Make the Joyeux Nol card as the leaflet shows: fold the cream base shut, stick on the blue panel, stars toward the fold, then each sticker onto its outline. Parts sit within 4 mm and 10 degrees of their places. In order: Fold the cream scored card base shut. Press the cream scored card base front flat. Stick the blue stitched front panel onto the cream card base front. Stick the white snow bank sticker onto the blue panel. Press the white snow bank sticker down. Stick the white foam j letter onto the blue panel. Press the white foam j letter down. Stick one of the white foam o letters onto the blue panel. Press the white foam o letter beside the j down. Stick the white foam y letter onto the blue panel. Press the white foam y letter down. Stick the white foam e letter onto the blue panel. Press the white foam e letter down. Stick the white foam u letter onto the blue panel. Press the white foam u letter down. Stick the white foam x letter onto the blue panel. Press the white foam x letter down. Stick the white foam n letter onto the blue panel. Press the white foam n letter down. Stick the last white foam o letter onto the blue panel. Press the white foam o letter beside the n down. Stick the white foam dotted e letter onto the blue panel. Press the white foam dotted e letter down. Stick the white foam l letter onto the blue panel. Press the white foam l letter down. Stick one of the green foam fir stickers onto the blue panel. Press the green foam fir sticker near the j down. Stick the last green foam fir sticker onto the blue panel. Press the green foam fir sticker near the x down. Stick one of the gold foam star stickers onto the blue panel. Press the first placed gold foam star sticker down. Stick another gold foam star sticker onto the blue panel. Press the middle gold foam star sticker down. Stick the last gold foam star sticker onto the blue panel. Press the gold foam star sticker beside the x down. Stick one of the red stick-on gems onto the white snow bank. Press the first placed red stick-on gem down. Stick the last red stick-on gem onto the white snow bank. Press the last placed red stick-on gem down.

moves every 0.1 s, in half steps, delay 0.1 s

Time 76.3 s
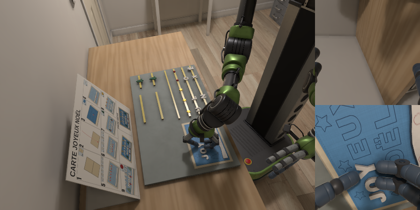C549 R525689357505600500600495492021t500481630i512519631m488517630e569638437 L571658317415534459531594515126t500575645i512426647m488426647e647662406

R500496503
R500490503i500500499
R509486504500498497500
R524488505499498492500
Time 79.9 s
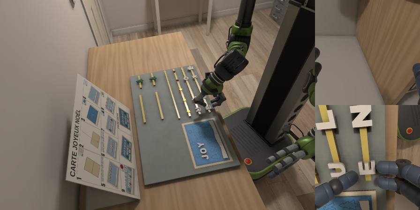C549 R539685404497600499598503518022t500480630i512519630m488519631e586661483 L571658317415534459531594515126t500575645i512426647m488426647e647662406

R502516501
R502510501
hold
hold
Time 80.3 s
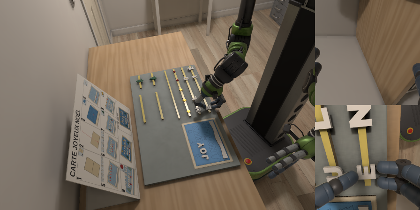C549 R539688404497600499598503518022t500480630i512519630m488519631e586661484 L571658317415534459531594515126t500575645i512426647m488426647e647662406

hold
Rt500504500i500496500m500496500
Rt500505500i500495500m500495500
Rt500505500m500495500
Rt500502500i500498500m500499500
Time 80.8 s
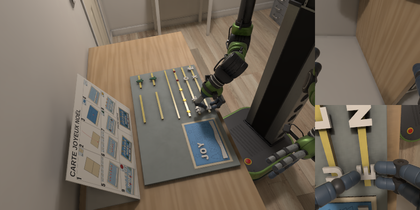C549 R539688404497600499598503518016t500483630i512516630m488516631e586661484 L571658317415534459531594515126t500575645i512426647m488426647e647662406

R500500503t500502499m500498499
Rt500502498i500499499
Rt500503499i500498499m500497499
Rt500503499
R500498503
R500494503
R500486500
R497472493
R492464480
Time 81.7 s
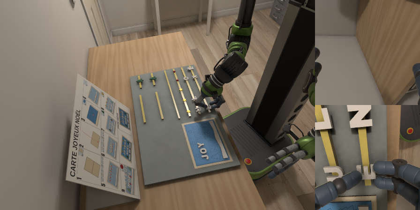C549 R539687404497600499598503518014t500484630i512516631m488515631e586661484 L571658317415534459531594515126t500575645i512426647m488426647e647662406

R484466454
R474476430
R465486404500502500500
R460496388
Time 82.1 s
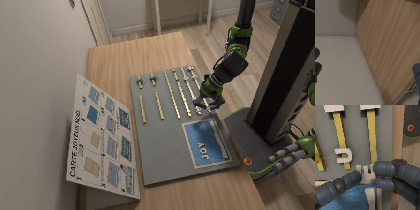C549 R536682397497600499598503518014t500484630i512516631m488515631e583659476 L571658317415534459531594515126t500575645i512426647m488426647e647662406

R459502385500502500500
R462508392
R466514410
R473518427
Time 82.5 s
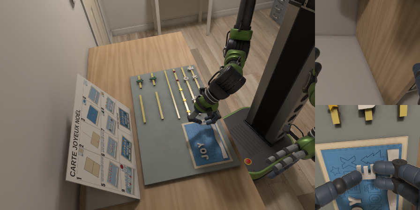C549 R529682377498600500599502517014t500484630i512516631m488515631e576652458 L571658317415534459531594515126t500575645i512426647m488426647e647662406

R480520449
R487518466
R493512483
R497506493
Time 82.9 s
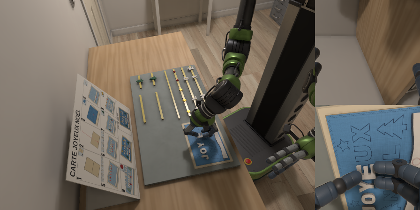C549 R524686366498600500599502517014t500484630i512516631m488515631e573647449 L571658317415534459531594515126t500575645i512426647m488426647e647662406

hold
hold
hold
R502502501
R502506501
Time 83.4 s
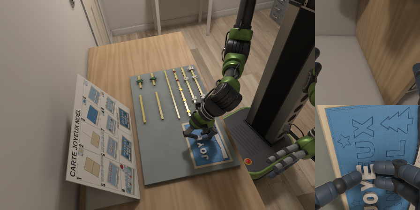C549 R524687365497600500599503517014t500484630i512516631m488515631e573647448 L571658317415534459531594515126t500575645i512426647m488426647e647662406

R502510501
R500510503
R500508503
hold
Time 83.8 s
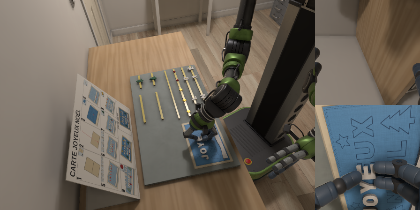C549 R524689365497600500599503517014t500484630i512516631m488515631e573647448 L571658317415534459531594515126t500575645i512426647m488426647e647662406

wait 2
Rt500502499m500498499
Rt500501500i500499500m500499500
Rt500499500i500501500m500501500
Rt500498500i500503500m500502500
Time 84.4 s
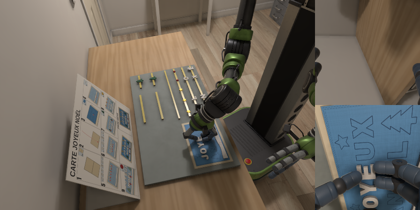C549 R524689365497600500599503517014t500484630i512516631m488515631e573647448 L571658317415534459531594515126t500575645i512426647m488426647e647662406

Rt500496500i500504500m500504500
Rt500496500i500503500m500504500
hold
hold
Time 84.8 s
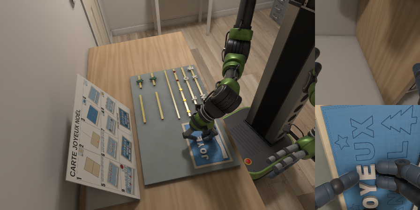C549 R524689365497600500599503517021t500481630i512519631m488519631e573647448 L571658317415534460531594515126t500575645i512426647m488426647e647662406

hold
R500490503m500500499
R503484502500500497500
R516484499502500487500
R527490497504500473500
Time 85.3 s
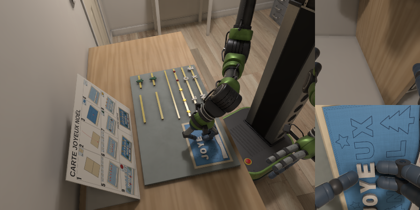C549 R524688365498600500599502517022t500480630i512519631m488520630e573647448 L571658317415534459531594515126t500575645i512426647m488426647e647662406

R526498499505500476500
R513504502
R505510503
R500514503
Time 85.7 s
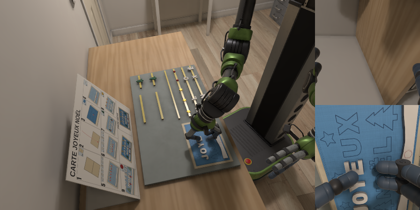C549 R528688364510599502598490517023t500480630i512519631m488520630e571645446 L571658317415534460531594515126t500575645i512426647m488426647e647662406

R500512503
hold
hold
Rt500498502
hold
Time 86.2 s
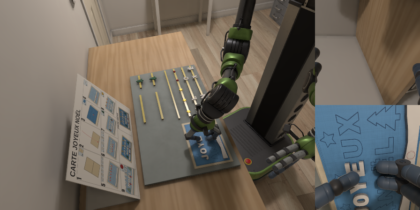C549 R528689364510600502598490517021t500481628i512519631m488520630e571645446 L571658317415534460531594515126t500575645i512426647m488426647e647662406

R503504502t500497503
R503496502
R503484507t500496503
R501472523
R499462546499500502500t500499501
R500464579497498508500t500501499
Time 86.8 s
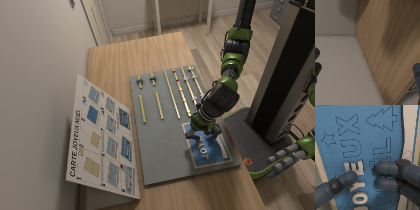C549 R528687365510599502598490517024t500478631i512519631m488520630e571645446 L571658317415534460531594515126t500575645i512426647m488426647e647662406

R501474606498498513500
R502488622497498518500
R499496625497500518500
R498506614t500501500
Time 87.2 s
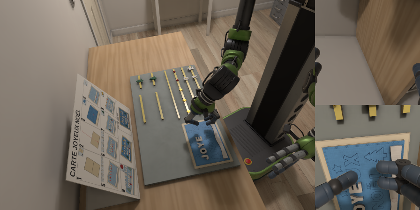C549 R528682381503600500598497518023t500479630i512519631m488520630e575653460 L571658317415534460531594515126t500575645i512426647m488426647e647662406

R498510596500500507500
R499514573
R500514552
R501510530
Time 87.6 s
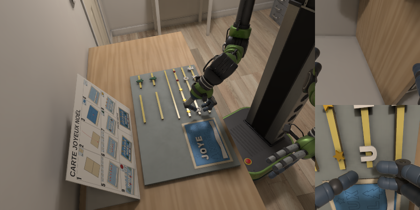C549 R528683399497600499598503518023t500480630i512519631m488520630e581659475 L571658317415534460531594515126t500575645i512426647m488426647e647662406

hold
hold
hold
R502508501
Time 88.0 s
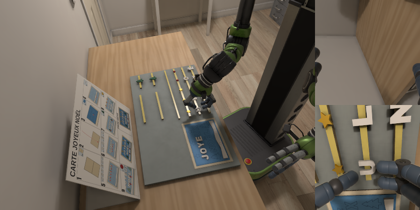C549 R528685402497600499598503518022t500480630i512519631m488520630e582660479 L571658317415534459531594515126t500575645i512426647m488426647e647662406

R502516501
R500520503
R500518503
hold
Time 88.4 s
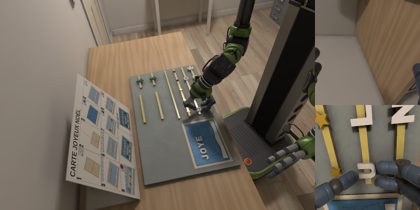C549 R528687402497600499598503518022t500480630i512519631m488520630e582660479 L571658317415534459531594515126t500575645i512426647m488426647e647662406

hold
R502500501
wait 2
Rt500505500i500495500m500495500
hold
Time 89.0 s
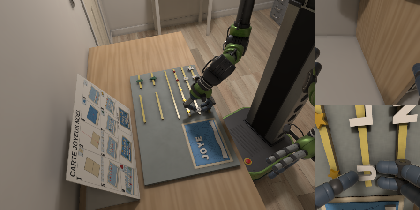C549 R528688402497600499598503518022t500480630i512519631m488520630e583660480 L571658317415534459531594515126t500575645i512426647m488426647e647662406

Rt500505500i500495500
Rt500504500i500496500m500495500
Rt500502499i500499499m500499500
Rt500503498i500498499m500499499
hold
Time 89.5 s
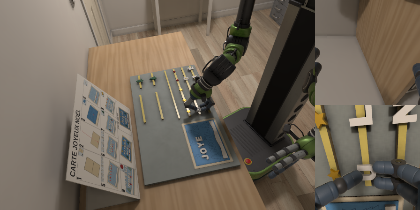C549 R528688402497600499598503518013t500485630i512515631m488515631e583660480 L571658317415534459531594515126t500575645i512426647m488426647e647662406

Rt500504498i500497499m500497499
R500496503
R500492503
R500482500
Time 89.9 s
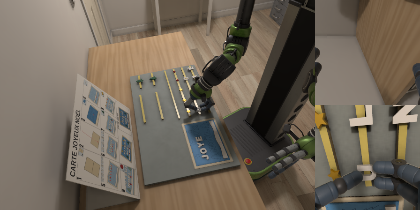C549 R528688402497600499598503518013t500485630i512515631m488515631e583660480 L571658317415534459531594515126t500575645i512426647m488426647e647662406

R499472494
R498470479
R496474458
R492484435
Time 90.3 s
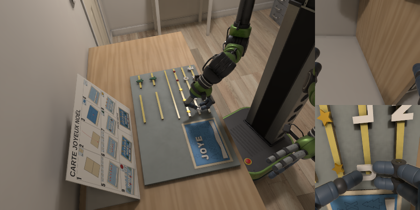C549 R527684401497600499598503518013t500485630i512515631m488515631e582660477 L571658317415534459531594515126t500575645i512426647m488426647e647662406

R488492417
R486498409500502500500
R487504412
R490508421
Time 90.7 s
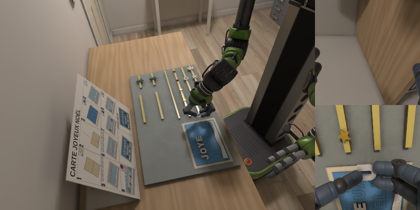C549 R525683388497600500598503518013t500485630i512515631m488515631e577656466 L571658317415534459531594515126t500575645i512426647m488426647e647662406

R492514435
R493516451
R494516467
R497512480
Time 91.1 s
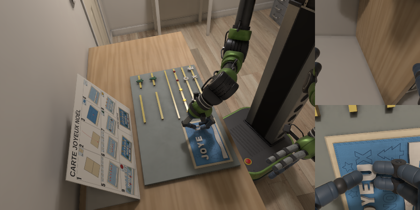C549 R523685375497600500599503517013t500485630i512515631m488515631e574651455 L571658317415534459531594515126t500575645i512426647m488426647e647662406

hold
R501502498
hold
hold
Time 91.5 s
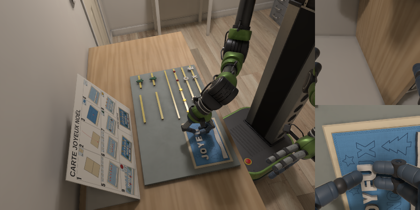C549 R523687372497600500598503517013t500485630i512515631m488515631e573650454 L571658317415534459531594515126t500575645i512426647m488426647e647662406

hold
R502502504
R502506504500502500500
R502510504
R500510503
R500508503
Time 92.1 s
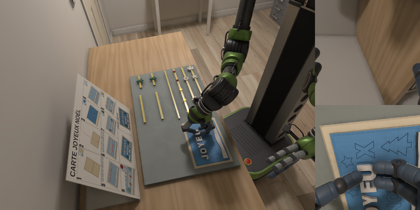C549 R523688372497600500599503516013t500485630i512515631m488515631e574650454 L571658317415534459531594515126t500575645i512426647m488426647e647662406

hold
hold
hold
Rt500502499m500498499
Rt500501500i500499500m500499500
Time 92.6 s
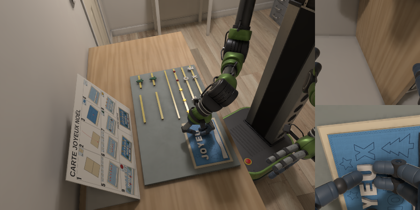C549 R523689372497600500599503516013t500485630i512515631m488515631e574650454 L571658317415534459531594515126t500575645i512426647m488426647e647662406

Rt500499500i500501500m500501500
Rt500498500i500503500m500503500
Rt500496500i500504500m500504500
Rt500495500i500504500m500504500
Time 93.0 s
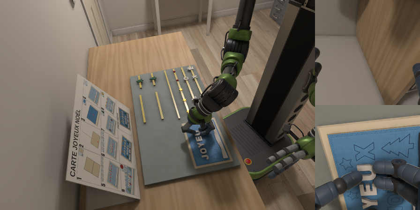C549 R523689372497600500599503516014t500485630i512516631m488516631e574650454 L571658317415534459531594515126t500575645i512426647m488426647e647662406

hold
Rm500501500
R500496503
R500490503
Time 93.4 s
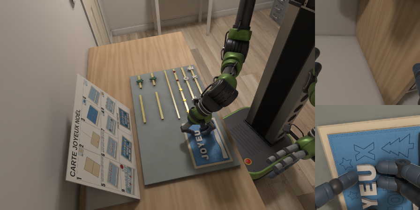C549 R523689372497600500599503516023t500480630i512519631m488519631e574650454 L571658317415534459531594515126t500575645i512426647m488426647e647662406

R505484503500500497500
R524484505503500485500
R541490507504500473500
R539498508505500476500
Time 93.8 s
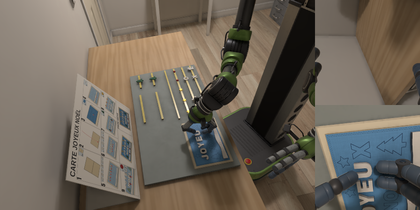C549 R525687372502600500599498516023t500480630i512520631m488519631e573650454 L571658317415534459531594515126t500575645i512426647m488426647e647662406

R523504506
R508510503
R502514501
R500512503
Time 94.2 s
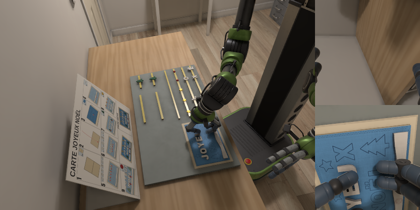C549 R529688373510599502598490516022t500480629i512520631m488519631e573649453 L571658317415534459531594515126t500575645i512426647m488426647e647662406

hold
Ri500500499
hold
Rt500498502
R503506502t500497502
R503496502t500497503
R503484507
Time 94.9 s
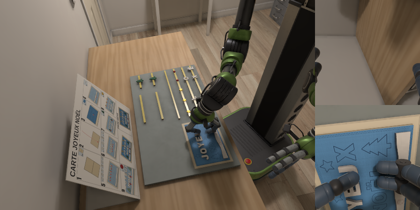C549 R529689373510600502598490516021t500481628i512519630m488519631e573649453 L571658317415534459531594515126t500575645i512426647m488426647e647662406

R503472524t500497503
R501464547t500499501
R500464579t500501499
R499472605499500502500
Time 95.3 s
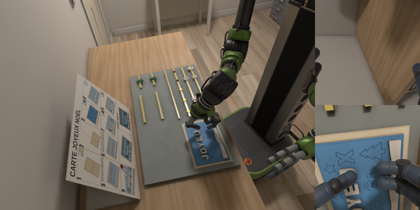C549 R529684377510599502598490516024t500478631i512519630m488519631e573651455 L571658317415534460531594515126t500575645i512426647m488426647e647662406

R499480622499498504500
R500486628500498507500
R499492629500498510500
R500494628500500510500
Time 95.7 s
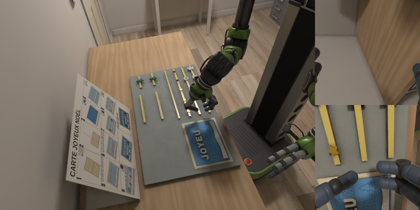C549 R529680398507600501598493517023t500479630i512519630m488519631e577657469 L571658317415534460531594515126t500575645i512426647m488426647e647662406

R502498629500500510500
R502500629499498509500
R502502629499498509500
R500504628500498507500
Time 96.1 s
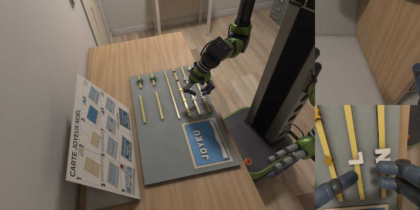C549 R529680421501600500598499518023t500479630i512519630m488519631e586662488 L571658317415534460531594515126t500575645i512426647m488426647e647662406

R500508628501500506500
R501512626
R502514612500500503500
R501514594
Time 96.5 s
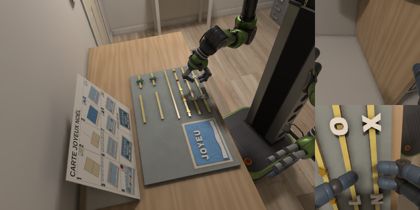C549 R529682443498600499598502518023t500479630i512519630m488519631e598661505 L571658317415534460531594515126t500575645i512426647m488426647e647662406

R501514572
R500512552
R501508530
hold
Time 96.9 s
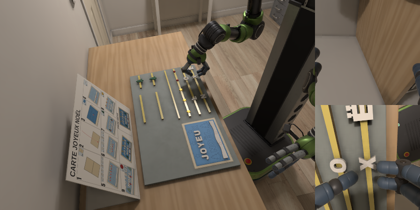C549 R529684455498600499598502518023t500479630i512519630m488519631e608659512 L571658317415534459531594515126t500575645i512426647m488426647e647662406

hold
hold
R502508501
R502516501
R502520501
